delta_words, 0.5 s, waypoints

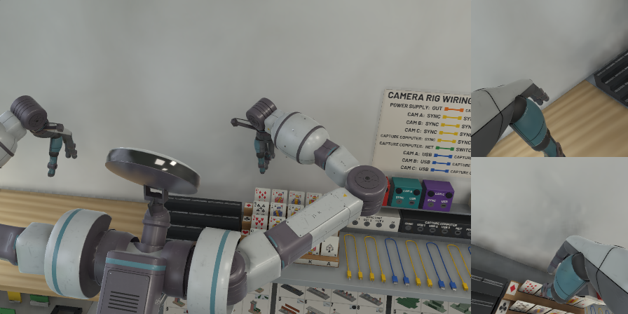R 139 861 1705, 4 98 -17, 33 15 93, 14, tips 21 34 153, 23 83 155, 8 54 93. L -563 812 1586, 0 100 0, -20 0 -98, 119, tips 21 14 152, 30 -130 154, 6 -130 154. Camera 1117, 2 44 90, 100 -4 0

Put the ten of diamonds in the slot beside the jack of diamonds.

R left 4 up 37 near 28 tipnear 1 cw 1 close 1t500500500i500500500m501500499 L right 0
